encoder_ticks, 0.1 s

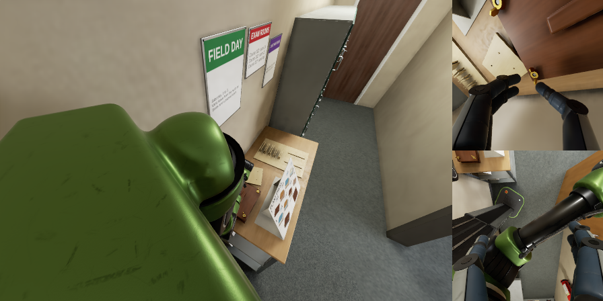R joints 23 82 133 -20 108 18, 237 -244 1627, 1 0 -100, 60 -80 1, 126, tips 0 -75 146, 12 74 147, -12 74 147. L joints 44 6 83 -21 -93 -39, 401 573 925, 38 25 -89, -92 4 -38, 25, tips 0 22 145, 12 -19 146, -12 -21 147. Torso joints 820. Base. Head 66 46. Camera 68 75 1827, 28 64 -72, 91 -41 0
2307,2987,3563,1817,3278,2250,126,0,-75,146,12,74,147,-12,74,147,2554,2116,2997,1804,988,1601,25,0,22,145,12,-19,146,-12,-21,147,820,0,0,2048,2799,2570

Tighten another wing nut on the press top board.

2308,2987,3563,1818,3277,2250,126,0,-75,146,12,74,147,-12,74,147,2544,2015,3110,1882,1021,1808,27,0,22,146,12,-21,147,-12,-21,147,820,0,0,2048,2799,2570
